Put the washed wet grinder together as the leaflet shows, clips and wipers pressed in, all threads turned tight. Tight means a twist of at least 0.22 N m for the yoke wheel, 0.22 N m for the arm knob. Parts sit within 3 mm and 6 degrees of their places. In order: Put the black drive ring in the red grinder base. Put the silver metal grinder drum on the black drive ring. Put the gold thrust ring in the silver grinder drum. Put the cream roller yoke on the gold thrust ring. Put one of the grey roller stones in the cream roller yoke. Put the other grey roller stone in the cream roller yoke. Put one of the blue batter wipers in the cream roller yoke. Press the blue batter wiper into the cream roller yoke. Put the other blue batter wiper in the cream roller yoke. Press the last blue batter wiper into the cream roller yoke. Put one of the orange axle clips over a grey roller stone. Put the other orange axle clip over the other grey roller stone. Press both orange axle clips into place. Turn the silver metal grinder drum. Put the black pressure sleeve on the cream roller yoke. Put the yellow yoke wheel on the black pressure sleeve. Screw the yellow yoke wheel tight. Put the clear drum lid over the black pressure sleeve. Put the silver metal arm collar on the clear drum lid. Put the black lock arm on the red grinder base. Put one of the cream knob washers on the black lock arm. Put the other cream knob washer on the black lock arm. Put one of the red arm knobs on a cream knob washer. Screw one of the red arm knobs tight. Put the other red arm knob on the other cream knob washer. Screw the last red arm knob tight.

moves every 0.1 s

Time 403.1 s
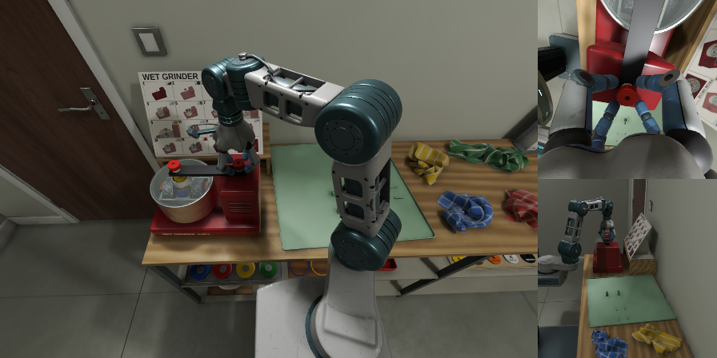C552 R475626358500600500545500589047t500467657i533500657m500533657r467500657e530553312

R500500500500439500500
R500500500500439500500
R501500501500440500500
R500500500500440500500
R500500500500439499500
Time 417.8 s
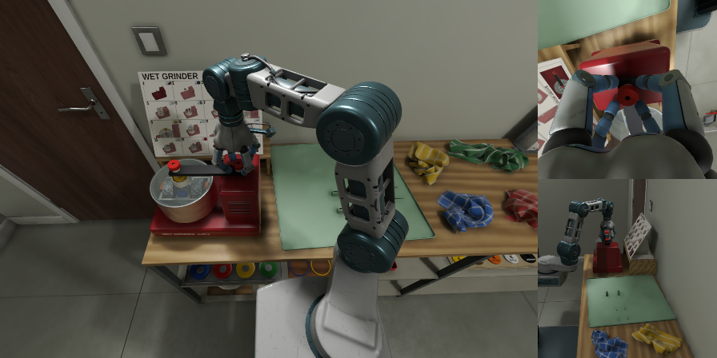C552 R475626358500600500424500435046t500467658i533500657m500533657r467500657e531554313

R500500500500439500500
R500500500501439500500
R500499500501439500500
R500499499500440500500
R500500500500444500500t500505499i495500500m500495500r505500500
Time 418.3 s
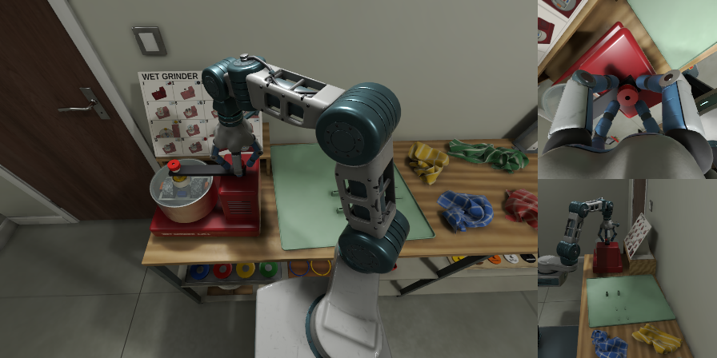C552 R475626358500600500524500403046t500467658i533500657m500533657r467500657e531554313

R500500500500465500500t500505499i490500500m500490500r510500500
R500500500t500505500
R500500500500500500500t500504500i496500500m500496500r504500500
R500500500500503500500t500504500i501500500m500501500r499500500
R500500500500504500500t500499500i498500499m500499499r501500499
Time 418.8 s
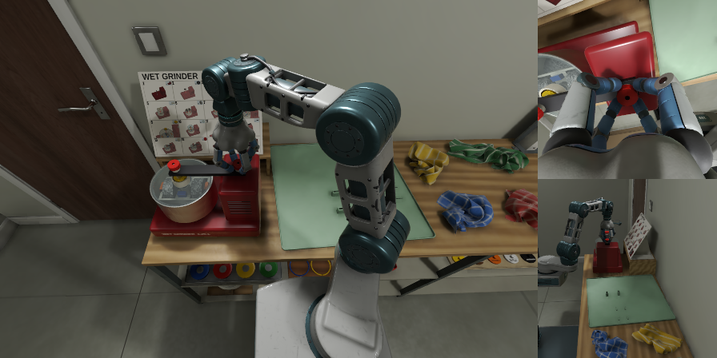C552 R475626358500600500551500414033t500474657i526500658m500526658r474500658e531554313

R500500500500507500500t500503499i491500497m500492497r509500497e501503501
R500500500500526500500t500507497i485500494m500485494r515500494
R500500500500546500500t500509497i484500494m500485494r515500494
R500500500500557500500t500508496i484500493m500485494r516500493
R500500500501560500500t500509496i483500492m500484493r517500492
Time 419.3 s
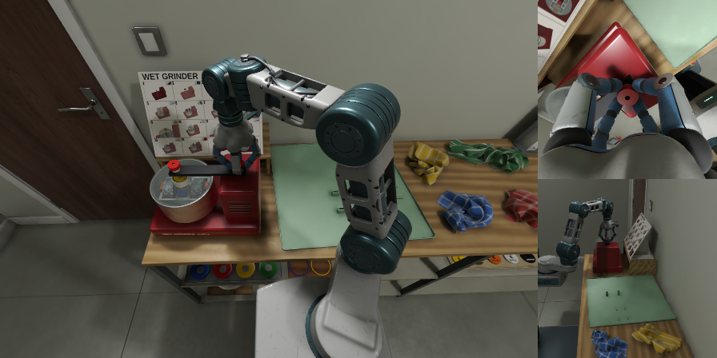C552 R475626358500600500497500400030t500475657i524500657m500524657r476500657e531555313

R500500500500560500500
R500500500500560500500
R500500500500560500500
R500500500500560500500e500501501
R500500500500560500500
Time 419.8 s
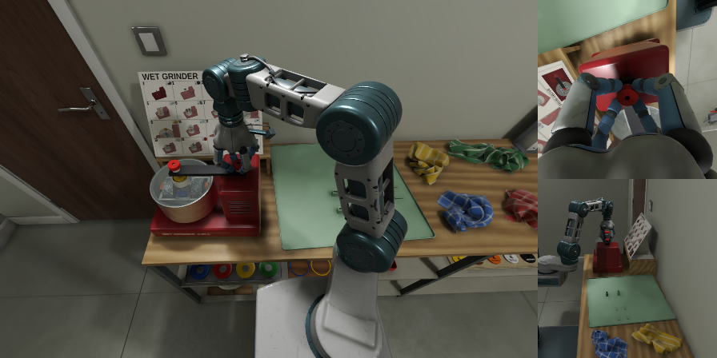C552 R476626358500600500410500456030t500476656i524500657m500524657r476500657e531554313

R500500500500560500500
R500500500500560500500
R500500500500560500500
R500500500500560500500
R500500500500560500500
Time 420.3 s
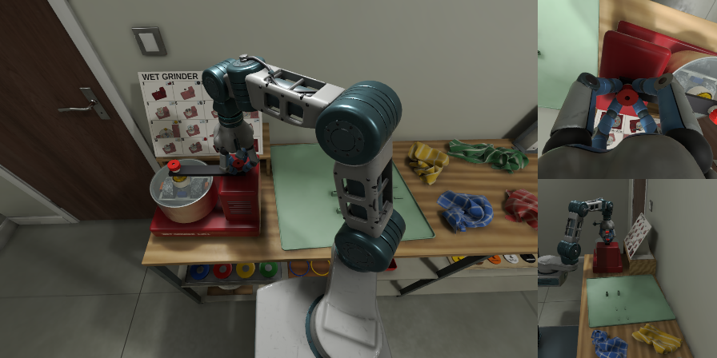C552 R475627358500600500419500559030t500476656i524500657m500524657r476500657e531553312

R500500500500560500500
R500500500500560500500e501501500
R500500500500559500500
R500500500500559500500
R500500500500560500500
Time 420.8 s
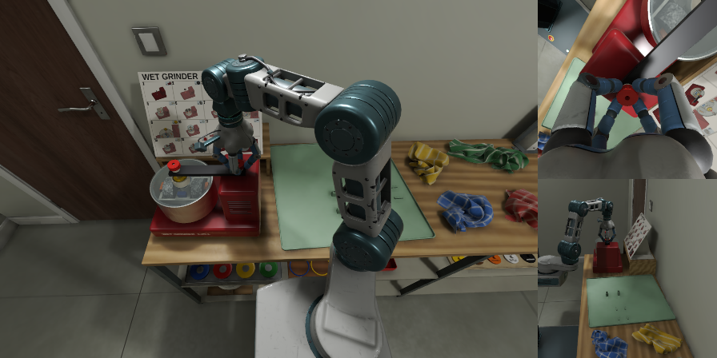C552 R475627358501600500513500599030t500476656i524500657m500524657r476500657e530553312

R500500500500560501500
R500500500500560501500
R500500500500560500500
R500500500500560500500
R500500500500560500500
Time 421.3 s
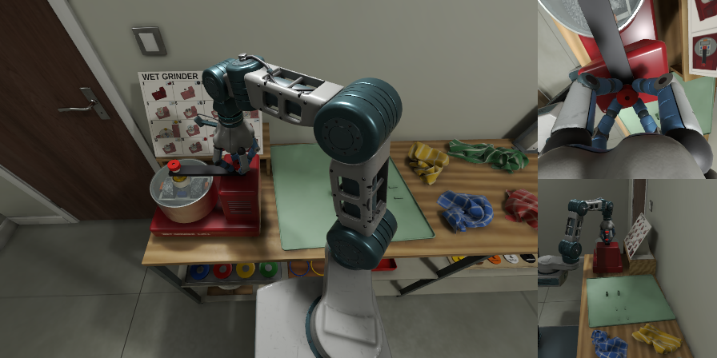C552 R476627358500600500594500534030t500476656i524500657m500524657r476500657e530552312

R500500500500560500500e500501501
R500500500500556500500
R500500500500536500500
R500500500500514500500
hold
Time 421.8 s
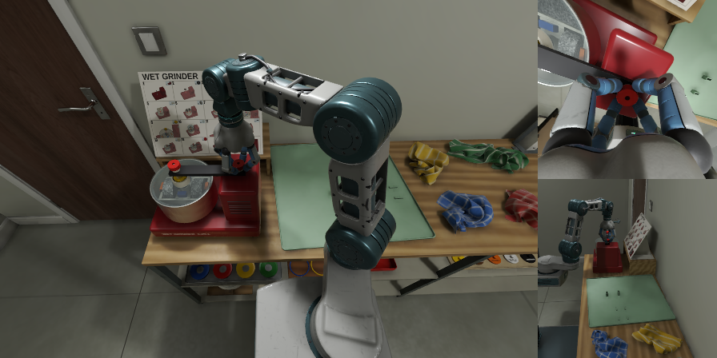C552 R476627358500600500592500461030t500476656i524500657m500524657r476500657e530552312

hold
R500500500500501500500t500506497i487500494m500487494r513500494
R500500500500502500500t500502499i496500498m500496498r504500498
R500500500500503500500t500499500i501500500m500501500r499500500
R500500500500499500500t500497500i503500500m500503500r497500500
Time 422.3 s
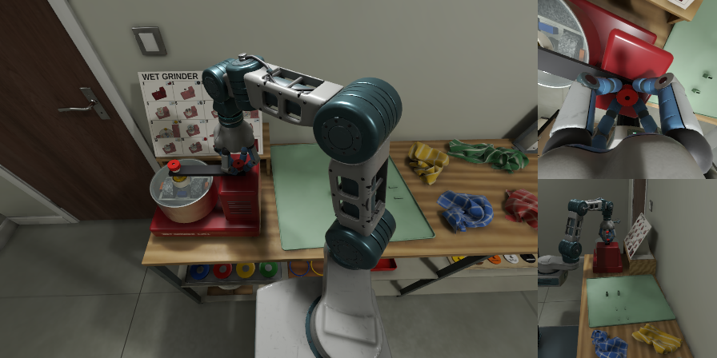C552 R475627358500600500591500459032t500475657i525500657m500525657r475500657e529552312

R500500500500477500500t500495500i505500500m500505500r495500500
R500500500500454500500t500493500i508500500m500507500r493500500
R500500500500442500500t500495501i506500500
R500500500500439500500i503500500
R500500500500439500500
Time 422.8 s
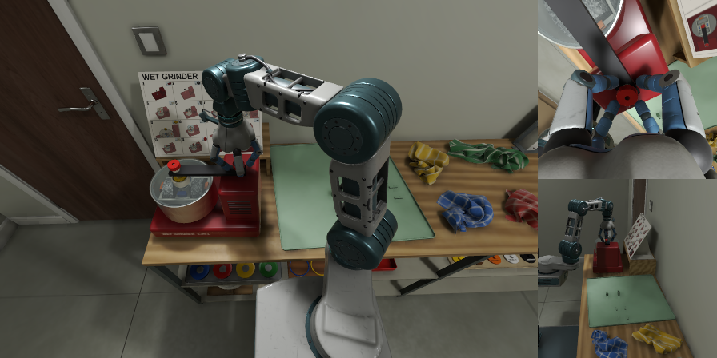C552 R475627358500600500595500533047t500467657i533500657m500533657r467500657e530552312

R500500500500439500500
R500500500500439500500
R500500500500439500500
R500500500500439500500
R500500500500439500500
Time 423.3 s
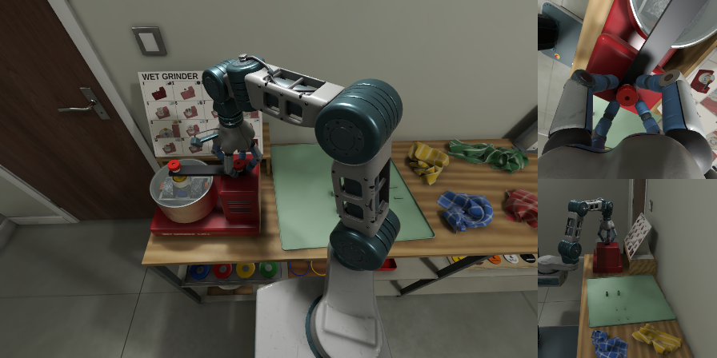C552 R475627358500600500513500599047t500467657i533500657m500533657r467500657e530552312

R501500500500439500500
R500500500500439499500e501506503
R500500500500440499500
R500500500500440500500
R500500500500439500500
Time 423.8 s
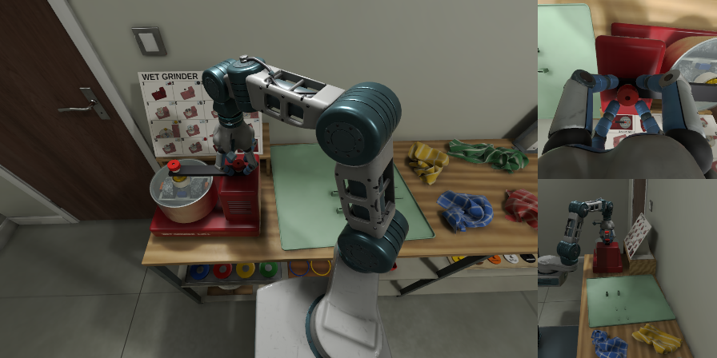C552 R475627358500600500418500557047t500467657i533500657m500533657r467500657e531554313

R500500500500439500500
R500499500500439500500
R500499500500439500500
R500500500500439499500
R500500500500440499500
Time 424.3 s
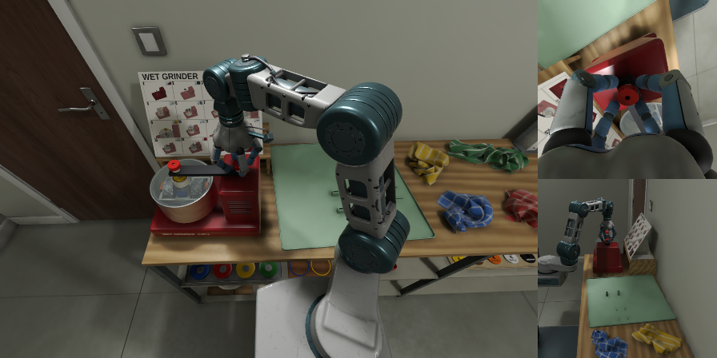C552 R475627358500600500412500452047t500467657i533500657m500533657r467500657e531554313

R500500500500440500500
R500500500500439500500
R500500500500439500500
R500500500500439500500
R500500500500439500500
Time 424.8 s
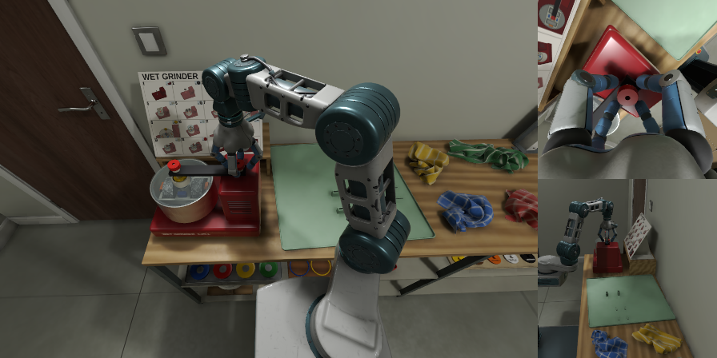C552 R475627358500600500502500400047t500467657i533500657m500533657r467500657e531555313

R500500500500444500500t500506500i494500500m500495500r506500500
R500500500500465500500t500501500i498500500m500499500r502500500
Rt500505499i492500498m500493498r507500498
R501500500501500501500t500505500i495500500m500496500r505500500
R500500500501503501500
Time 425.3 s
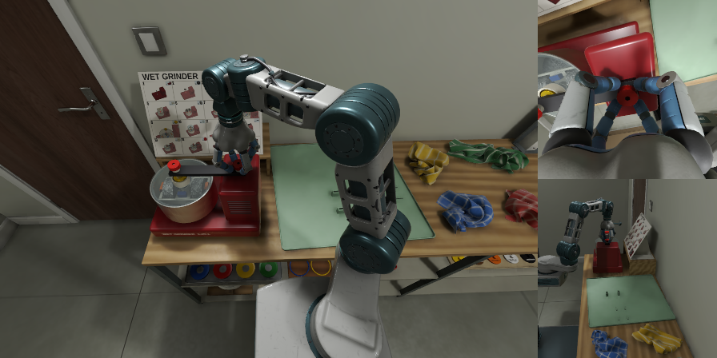C552 R475627358500600500552500415036t500473657i526500657m500528656r473500657e531555313

R500500500500504500500t500504500i497500501m500498501r499500501
R500500500499507500500t500501500i501500500m500496500r498500500
R500500500500525500500i499500500m500499500r502500500e501502500
R500500499500545500500t500505498i492500497m500493497r509500497
R500500499500556500500t500510496i485500494m500487494r515500494
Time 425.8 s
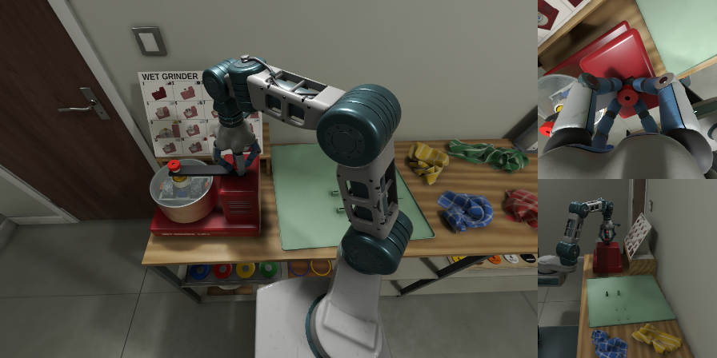C552 R475627358500600500519500402033t500475658i525500658m500526657r474500657e531555313

R500500500500558500500t500512495i482500492m500484493r517500493
R500500500500558500500i483500492
R500500500500558500500
R500500500500558500500m500485493
R499500500500558500500
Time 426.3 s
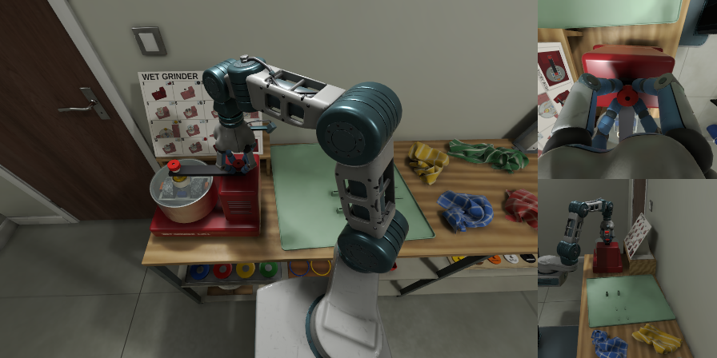C552 R476627358500600500424500435030t500476657i524500657m500525657r475500657e531554313

R499500500500558500500e500502501
R499500500500558500500
R500500500500557500500
R499500501500557500500
R500500501500558501500
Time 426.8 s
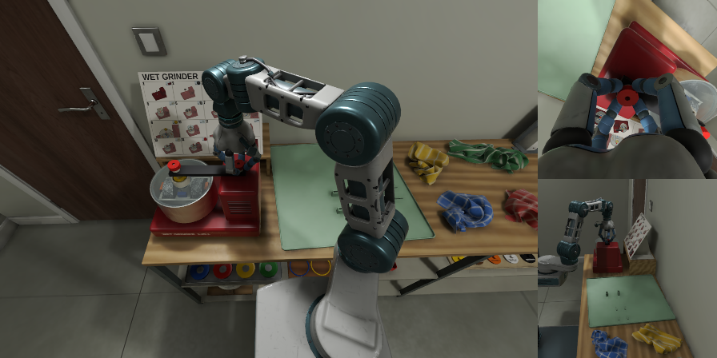C552 R476627358501600500405501532030t500476657i524500657m500525657r475500657e531554313

R500500501500558501500
R500500501500558500500
R500500501500558500500
R500500501500558500500
R500500501500558501500
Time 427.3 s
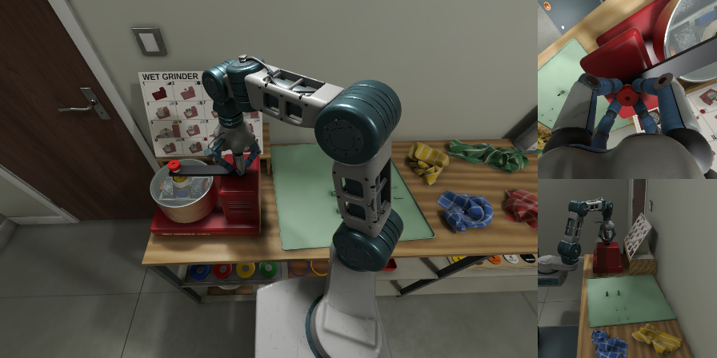C552 R475627358501600500480500598030t500476657i524500657m500525657r475500657e530553313

R500500501500558500500
R500500501501558500500e501501499
R500500501501559500500t500509496i486500494m501488495r513500494
R501500501500559501500t500510496i485500493m501486494r515500493
R501500501500559500500t500510495i484500492m501485493r516500492
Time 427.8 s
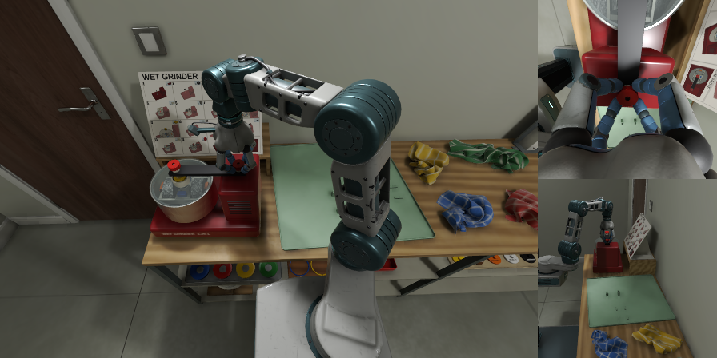C552 R475627358500600500575500566030t500476657i524500657m500525657r475500657e530553312

R501500500500555500500m501485493
R501500500500536500500m501486494r515500493
hold
hold
hold
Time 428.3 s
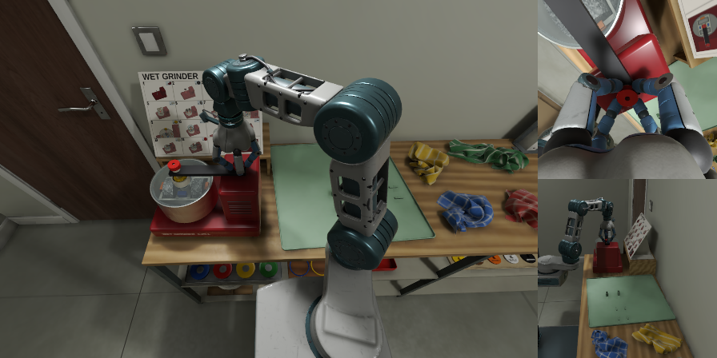C552 R475627358500600500598500522030t500476657i524500657m500525656r475500657e530552312

Rt500505498i492500497m500493497r508500497
Rt500500501i499500500m500501500r499500500
Rt500498500i502500500m500502500r498500500
Rt500496500i504500500m500504500r496500500
R500500500t500491499i509500499m500509500r492500500
Rt500491500i509500500m500507500r492500500
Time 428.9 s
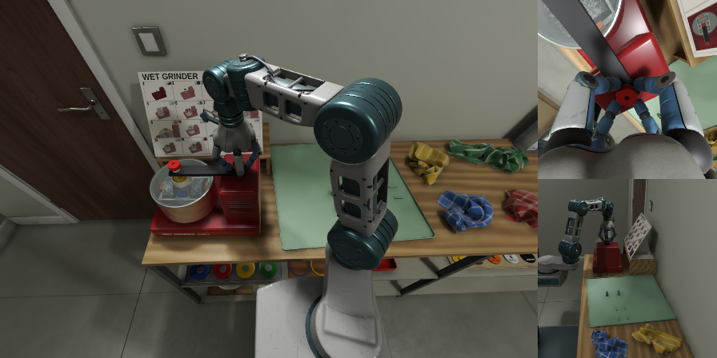C552 R476627358500600500598500520040t500470657i529500657m500530657r471500657e530552312

Rt500494500i506500500
hold
R500496500m500501500
R501489500
R503483501500501500500t500491500i510500500m500510500r490500500
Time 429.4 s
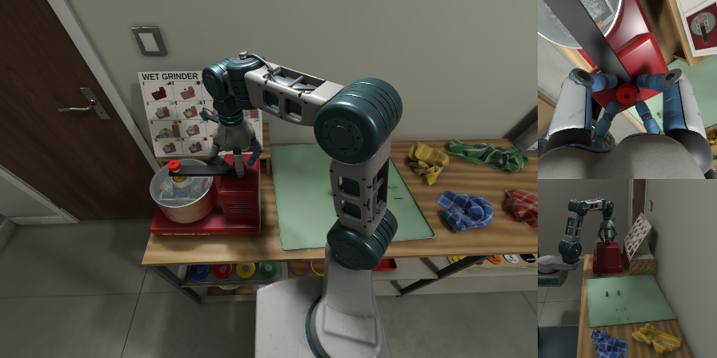C552 R476625358500600500598500520051t500465657i535500657m500534657r465500657e530552312

R507480502500502500500
R512482504500503500500
R519487505500505500500i503500500
R529494508500507500500
R539500511500510500500
